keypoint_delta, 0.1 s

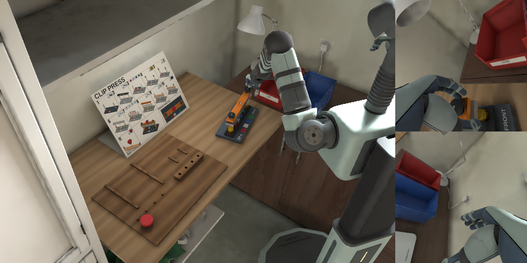R 761 774 1285, 0 100 0, -30 0 96, 81, tips 13 -10 103, 18 89 104, 3 90 105, -11 90 102. L 249 957 1282, 0 100 1, 22 1 -98, 44, tips 13 -12 104, 20 -68 105, 5 -71 106, -9 -34 55. Base. Camera 1091, 0 69 73, 100 0 0

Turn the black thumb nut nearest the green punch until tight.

R500500500 L501501484499499504502499494t500500500i500502500m501508498r500500500 B500500500
